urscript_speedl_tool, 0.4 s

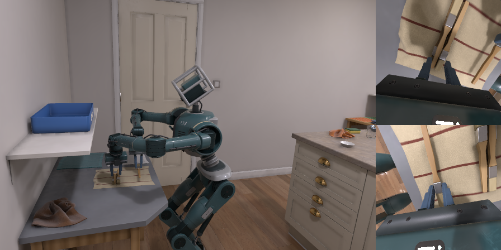R -273 622 1442, 5 97 -22, -97 0 -23, 19. L -370 609 1304, -8 98 18, 92 0 40, 32. Base. Camera 1426, 1 24 97, 100 -4 0

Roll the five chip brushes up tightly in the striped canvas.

speedl(in_tool([0.003, 0.068, -0.008, 0.01, 0.00, -0.04]), a=5) # right
rq_move(221) # right
speedl(in_tool([-0.034, -0.045, -0.009, 0.11, 0.00, -0.57]), a=5) # left
rq_move(181) # left
set_base([0.000, 0.000, 0.000])
